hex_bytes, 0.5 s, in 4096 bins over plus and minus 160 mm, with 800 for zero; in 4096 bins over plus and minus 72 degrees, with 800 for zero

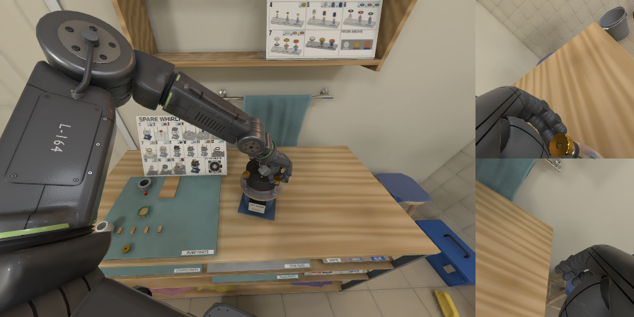R 477 234 146, 0 100 0, 31 0 95, 81, tips 13 -10 103, 18 89 104, 3 90 105, -11 90 102, -24 88 86. L 127 391 335, 0 100 0, -96 0 -28, 20, tips 13 -22 105, 20 -55 105, 5 -55 105, -8 -34 55, -18 -33 50. Base. Head 18 42. Camera 616, 0 67 74, 100 0 0

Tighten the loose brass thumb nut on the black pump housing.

8008008008008008000008008008008008008008008008008008008008008008008088008057FE8019B0FF282E6937357E38D47AE7F38B77A77FF8017C680B8027E2800800800800800
